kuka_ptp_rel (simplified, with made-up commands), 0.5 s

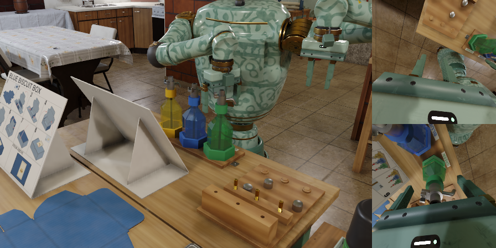R joints 87 -7 -70 84 128 -139 -102, 433 100 195, -1 1 -100, -88 48 2, 110. L joints 154 77 -122 119 154 -127 86, 390 379 307, 1 0 -100, 0 -100 0, 39. Torso joints 261. Base. Camera 1355 536 590, -77 -48 -42, -53 85 1

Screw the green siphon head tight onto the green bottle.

R: PTP_REL {A1 -1.54, A2 -0.47, A3 1.68, A4 -0.05, A5 0.53, A6 -3.03, A7 -45.49}
R: GRIP(43.5)
